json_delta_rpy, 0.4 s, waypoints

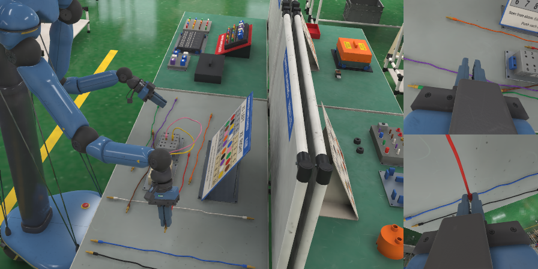R 628 -494 81, 15 -28 -95, 98 -9 19, 8. L 481 249 99, 82 0 -58, 0 -100 0, 12. Base. Camera 805 -1577 1189, -6 83 -56, 99 11 6

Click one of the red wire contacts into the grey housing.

{"right": {"position": {"x": -33.5, "y": -67.9, "z": 64.1}, "rotation": {"roll": 8.8, "pitch": -6.0, "yaw": -4.1}, "grip": 0.01}, "left": {"position": {"x": 0.3, "y": -0.2, "z": 0.0}}, "base": {"forward": 0.0, "left": 0.2, "turn_left": 0.0}}
